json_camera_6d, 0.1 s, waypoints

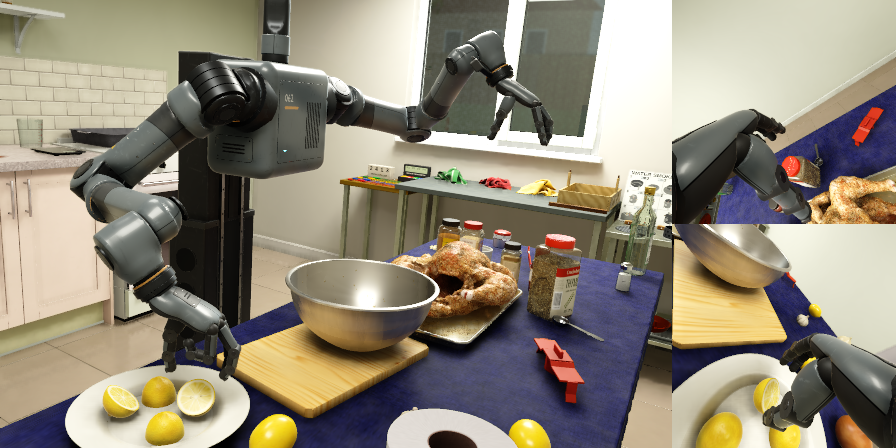R -215 221 873, -7 97 23, 100 7 0, 69, tips 17 4 124, 27 89 125, 6 90 125, -13 40 67. L 422 -202 1295, -7 97 22, -90 -15 41, 96, tips 17 13 122, 29 -106 123, 6 -107 125, -18 -107 121. Base. Camera 509, 6 -97 -22
{"right": {"position": [-0.215, 0.221, 0.873], "rotation": [0.012, -0.230, 0.973, 0.998, 0.068, 0.004], "gripper": 0.069, "thumb": [0.017, 0.004, 0.124], "index": [0.027, 0.089, 0.125], "middle": [0.006, 0.090, 0.125], "ring": [-0.013, 0.040, 0.067]}, "left": {"position": [0.422, -0.202, 1.295], "rotation": [-0.429, 0.173, -0.887, -0.901, -0.153, 0.406], "gripper": 0.096, "thumb": [0.017, 0.013, 0.122], "index": [0.029, -0.106, 0.123], "middle": [0.006, -0.107, 0.125], "ring": [-0.018, -0.107, 0.121]}, "base": [0.000, 0.000, 0.000]}

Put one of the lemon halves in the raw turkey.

{"right": {"position": [-0.218, 0.257, 0.877], "rotation": [0.012, -0.228, 0.974, 0.998, 0.070, 0.004], "gripper": 0.069, "thumb": [0.017, 0.004, 0.124], "index": [0.027, 0.089, 0.125], "middle": [0.006, 0.090, 0.125], "ring": [-0.013, 0.040, 0.067]}, "left": {"position": [0.423, -0.201, 1.295], "rotation": [-0.429, 0.173, -0.887, -0.901, -0.153, 0.406], "gripper": 0.096, "thumb": [0.017, 0.013, 0.122], "index": [0.029, -0.106, 0.123], "middle": [0.006, -0.107, 0.125], "ring": [-0.018, -0.107, 0.121]}, "base": [0.000, 0.000, 0.000]}
